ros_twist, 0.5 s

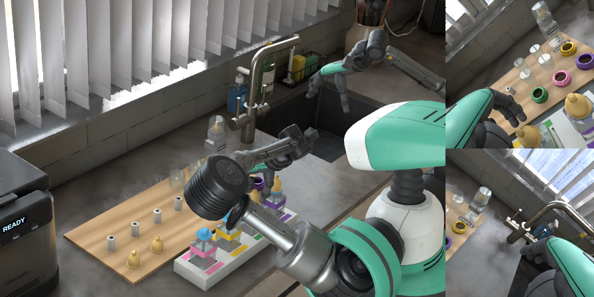R 463 -347 254, 0 0 -100, 100 0 0, 96, tips 15 -12 123, 21 106 124, 4 106 125, -13 107 122, -28 104 102. L 422 10 140, 0 0 -100, -100 -1 0, 36, tips 15 -21 124, 24 -72 125, 6 -72 125, -10 -41 62, -21 -40 56. Base. Camera -423 1208 1131, 53 -67 -51, -76 -65 7

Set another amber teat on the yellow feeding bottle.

right_twist: {linear: {x: 0.000, y: 0.000, z: 0.000}, angular: {x: 0.00, y: 0.00, z: 0.00}}
right_gripper: {position: 0.096}
right_thumb: {thumb_x: 0.000, thumb_y: 0.000, thumb_z: 0.000}
right_index: {index_x: 0.000, index_y: 0.000, index_z: 0.000}
right_middle: {middle_x: 0.000, middle_y: 0.000, middle_z: 0.000}
right_ring: {ring_x: 0.000, ring_y: 0.000, ring_z: 0.000}
right_little: {little_x: 0.000, little_y: 0.000, little_z: 0.000}
left_twist: {linear: {x: 0.073, y: 0.116, z: 0.035}, angular: {x: 0.00, y: 0.00, z: 0.00}}
left_gripper: {position: 0.041}
left_thumb: {thumb_x: 0.000, thumb_y: 0.000, thumb_z: 0.000}
left_index: {index_x: 0.000, index_y: 0.000, index_z: 0.000}
left_middle: {middle_x: 0.000, middle_y: 0.000, middle_z: 0.000}
left_ring: {ring_x: 0.000, ring_y: 0.001, ring_z: 0.006}
left_little: {little_x: -0.002, little_y: 0.000, little_z: 0.003}
cmd_vel: {linear: {x: 0.000, y: 0.000}, angular: {z: 0.000}}
